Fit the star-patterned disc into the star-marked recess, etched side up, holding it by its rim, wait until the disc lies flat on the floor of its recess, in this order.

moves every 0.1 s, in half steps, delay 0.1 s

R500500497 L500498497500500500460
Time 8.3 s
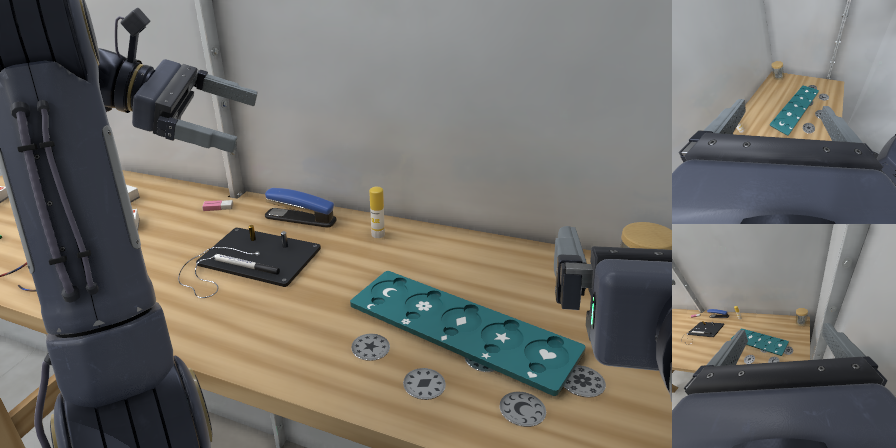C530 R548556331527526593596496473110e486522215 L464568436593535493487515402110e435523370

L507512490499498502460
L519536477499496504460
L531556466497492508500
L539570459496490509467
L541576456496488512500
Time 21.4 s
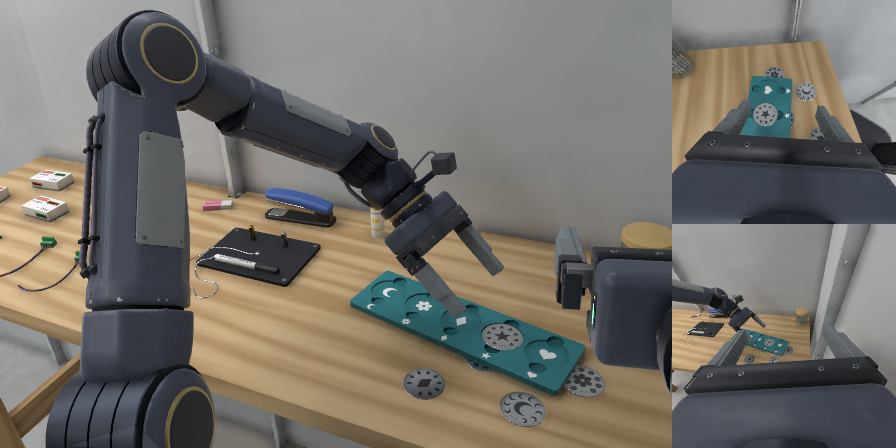C530 R548556331527526593596496473110e486522215 L537620405559565452437501423095e448538396

done
